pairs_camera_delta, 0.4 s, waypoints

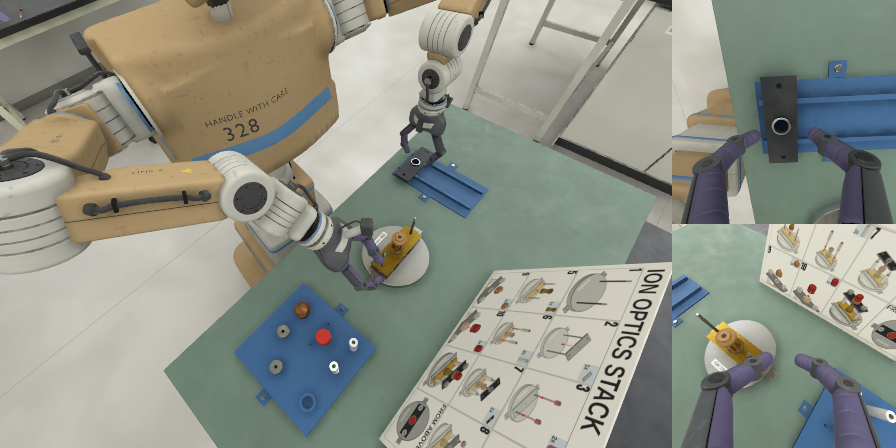R 77 84 570, 68 46 57, -13 85 -52, 24, tips 0 -21 145, 0 20 146. L 222 -186 819, 5 53 85, 73 56 -39, 55, tips 0 36 146, 0 -35 146. Base. Camera 663, -5 -53 -85

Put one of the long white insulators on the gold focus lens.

R: position x=-72 y=+134 z=-33 rotation rx=+0.4 ry=+8.5 rz=+11.7 grip=+1 thumb thumb_x=+0 thumb_y=-1 thumb_z=+1 index index_x=+0 index_y=+0 index_z=+1 | L: position x=+0 y=+0 z=+0 rotation rx=+0.1 ry=+0.1 rz=-0.1 grip=-1 thumb thumb_x=+0 thumb_y=+0 thumb_z=+0 index index_x=+0 index_y=+0 index_z=+0 | base forward=+0 left=+0 turn_left=+0.0
